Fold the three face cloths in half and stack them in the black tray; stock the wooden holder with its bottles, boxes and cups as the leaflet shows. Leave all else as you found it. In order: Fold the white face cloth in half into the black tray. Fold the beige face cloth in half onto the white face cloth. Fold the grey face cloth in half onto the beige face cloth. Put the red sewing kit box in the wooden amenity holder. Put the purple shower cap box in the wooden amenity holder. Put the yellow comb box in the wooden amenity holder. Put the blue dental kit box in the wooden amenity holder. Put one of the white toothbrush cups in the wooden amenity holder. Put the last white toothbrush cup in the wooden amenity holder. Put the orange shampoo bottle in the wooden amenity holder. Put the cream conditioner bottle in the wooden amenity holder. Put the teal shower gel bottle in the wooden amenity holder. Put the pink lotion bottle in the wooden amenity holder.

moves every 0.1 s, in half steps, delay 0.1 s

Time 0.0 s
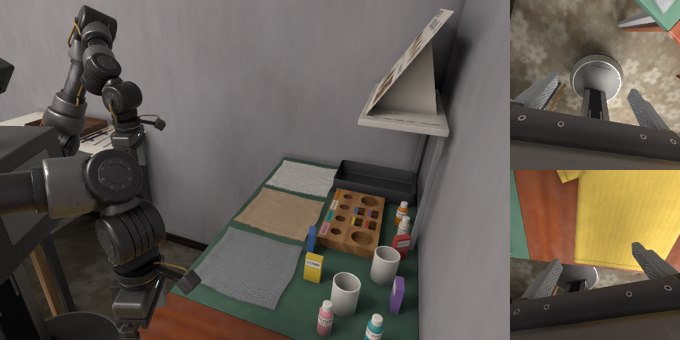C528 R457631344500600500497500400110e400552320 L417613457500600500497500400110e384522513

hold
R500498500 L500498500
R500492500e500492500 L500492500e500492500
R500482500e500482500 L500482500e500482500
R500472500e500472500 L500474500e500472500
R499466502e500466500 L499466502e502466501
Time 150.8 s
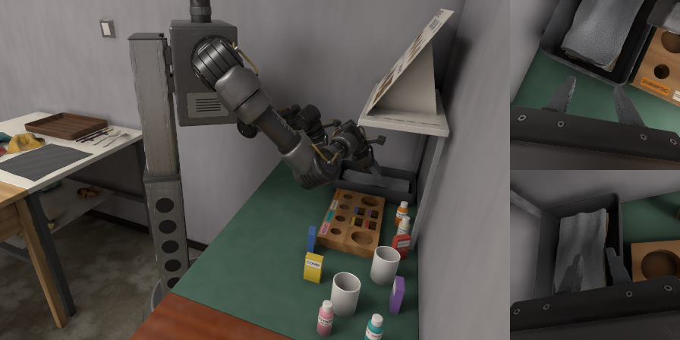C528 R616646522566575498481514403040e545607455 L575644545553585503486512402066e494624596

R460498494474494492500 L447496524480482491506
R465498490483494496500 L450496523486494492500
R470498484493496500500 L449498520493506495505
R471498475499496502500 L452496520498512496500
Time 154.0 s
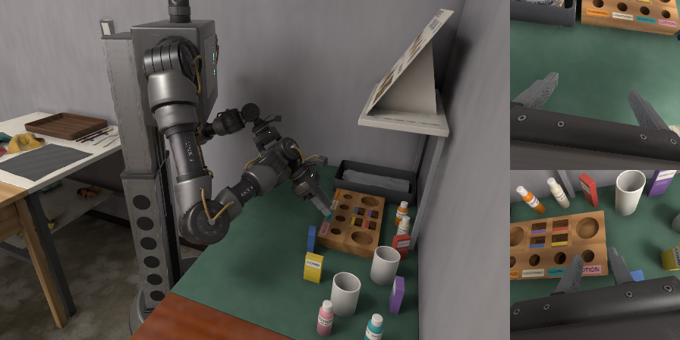C528 R555639451564574481472500404041e471618407 L527641539555575464445500416110e436633585

hold
hold
hold
R497498500
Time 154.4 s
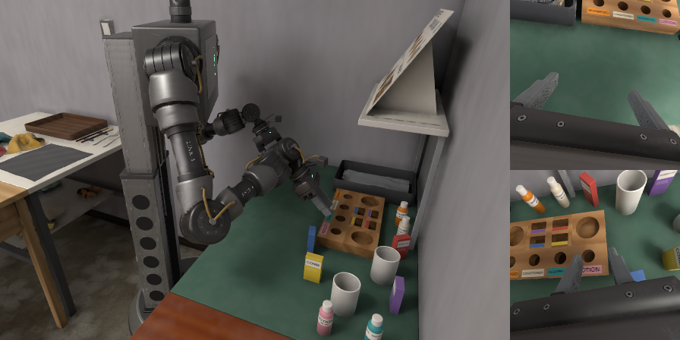C528 R556639452564574481472500404041e472618407 L528641539555575464446500416110e436633585

hold
hold
hold
hold
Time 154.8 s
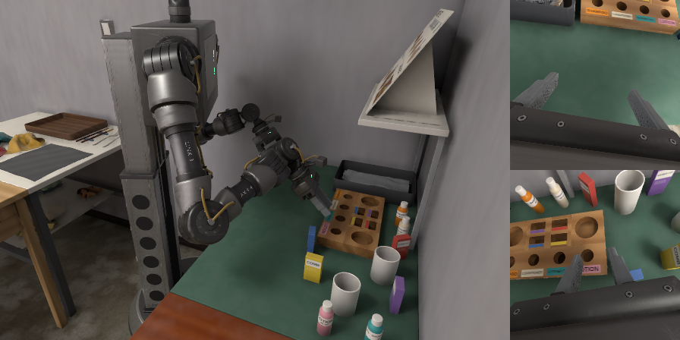C528 R556639451564574481471500404041e471618407 L528641539555575464445500416110e436633585

R504498498
R524494487502492504500
R544492472501486508500
R551496462502484511500
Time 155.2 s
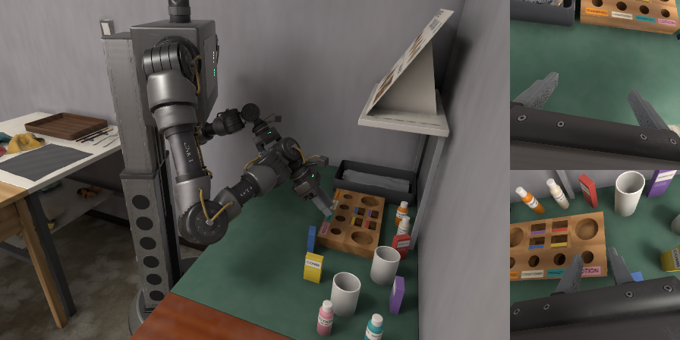C528 R560638450563576484475500403041e465626421 L528641539555575464445500416110e436633585

R551494462500484510500
R553498466500484510500
R556498469500484510500
R558500470500484507500
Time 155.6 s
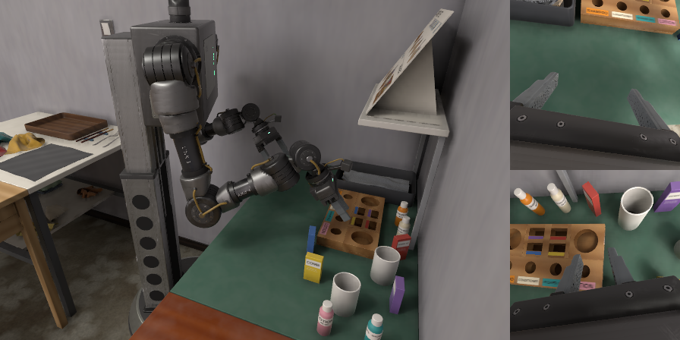C528 R572638442558581493488500401041e473631455 L528641539555575464445500416110e436633585

R557502474498482506500
R557504479498480503500
R556506483499480504500
R555510485499482504500
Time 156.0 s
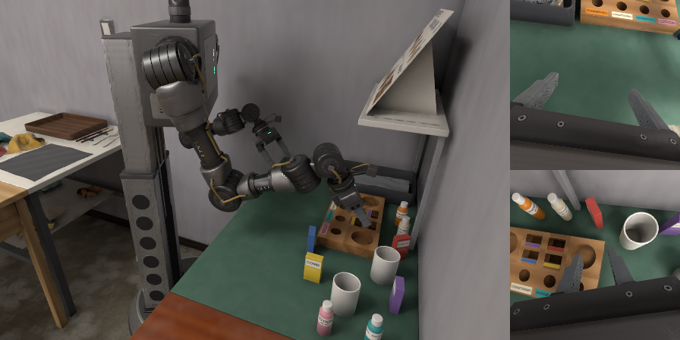C528 R583639438555583501502500400041e488625462 L528641539555575464445500416110e436633585

R556512483498482506500
R556516486498482506500
R557516489499480504500
R556520493499480504500
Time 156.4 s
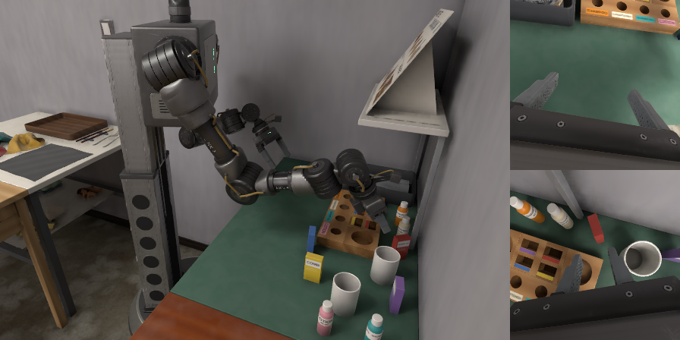C528 R594642435551585507514500401041e500619459 L528641539555575464445500416110e436633585

R554518496499482504500
R534512497499490502500
R513504499500496500500
hold
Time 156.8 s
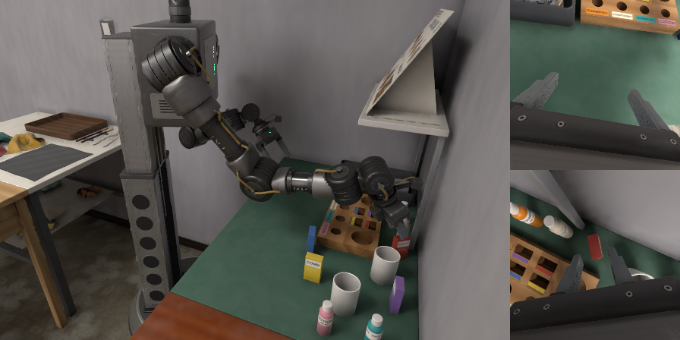C528 R603645434548587512524500403041e506615455 L528641539555575464445500416110e436633585

R497498500
hold
R503506500500500500497
R509518501500500500497
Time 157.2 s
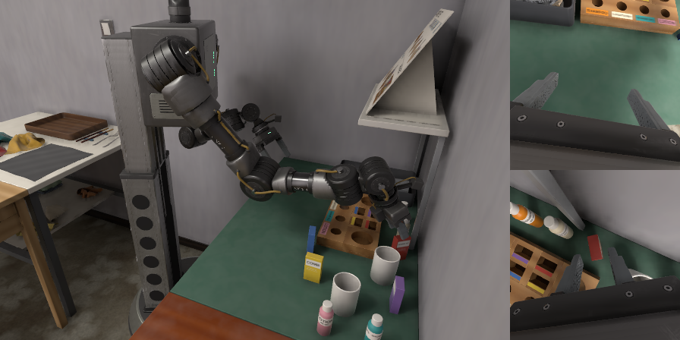C528 R603645434549587512524500403041e506615455 L528641539555575464445500416110e436633585

R512526504
R514528505
R513528506
R512528504
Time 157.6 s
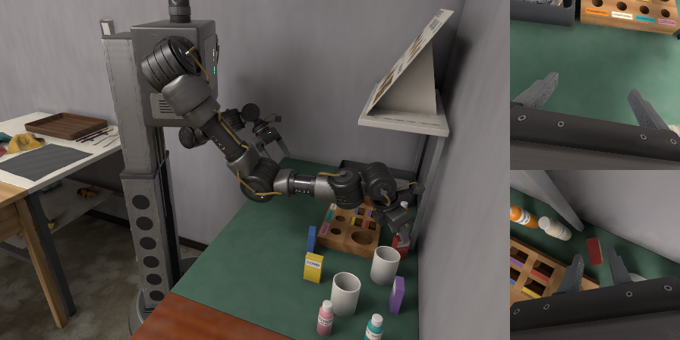C528 R605650435548587512524500403038e506615452 L528641539555575464445500416110e436633585

R512528504500500500496
R513528502
R512520504
R505510503
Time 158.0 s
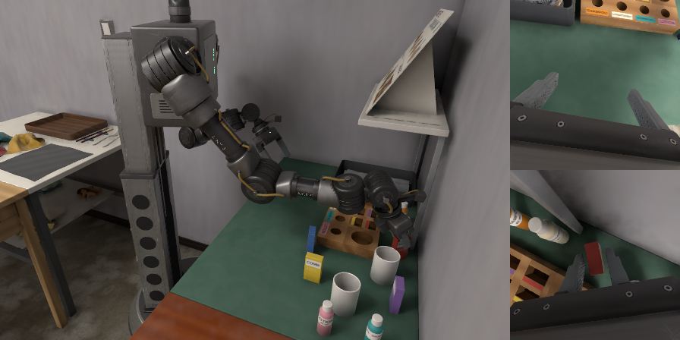C528 R608657436548587512524500403034e507614450 L528641539555575464445500416110e436633585

hold
hold
R500498500500500500495
hold
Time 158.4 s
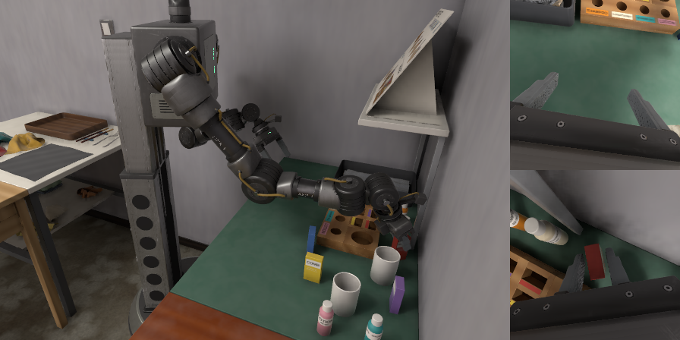C528 R608657436548587512524500403034e507614450 L528641539555575464445500416110e436633585

hold
R500500500500500500495
hold
R500500500500500500495
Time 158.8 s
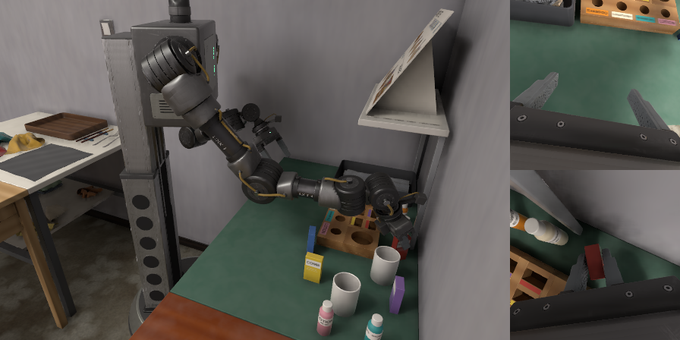C528 R608657436548587512524500403023e507614450 L528641539555575464445500416110e436633585

hold
R500500500500500500495
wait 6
R500490500
R500478500
